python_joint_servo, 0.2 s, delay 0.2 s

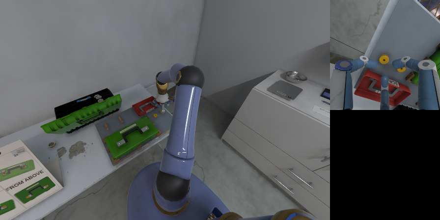R joints 61 43 32 90 -26 54 -103, 461 -322 72, 1 1 -100, 13 99 1, 37, tips 0 -27 132, 23 13 132, -23 13 133. Torso joints 450. Base. Camera -2 95 724, 49 -47 -73, -69 -72 0
arm.servo_j([1.066, 0.751, 0.564, 1.575, -0.449, 0.948, -1.803])
arm.gripper.move(0.037)
arm.move_thumb(0.000, -0.027, 0.132)
arm.move_index(0.023, 0.013, 0.132)
arm.move_middle(-0.023, 0.013, 0.133)
torso.move(0.450)
base.move(0.000, 0.000, 0.000)

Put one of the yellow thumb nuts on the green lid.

arm.servo_j([1.054, 0.773, 0.546, 1.587, -0.469, 0.903, -1.786])
arm.move_thumb(0.000, -0.026, 0.132)
arm.move_index(0.022, 0.012, 0.132)
arm.move_middle(-0.023, 0.012, 0.133)
